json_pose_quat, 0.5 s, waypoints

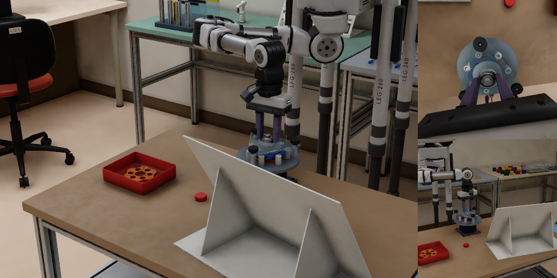R 650 37 925, 0 1 -100, 1 -100 -1, 37. Base. Camera 2000 778 1591, -75 -52 -40, -56 83 -1
{"arm": {"position": [0.650, 0.037, 0.925], "rotation": [0.003, -1.000, -0.005, -0.001], "gripper": 0.037}, "base": [0.000, 0.000, 0.000]}

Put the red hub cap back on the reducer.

{"arm": {"position": [0.651, 0.037, 0.940], "gripper": 0.047}}
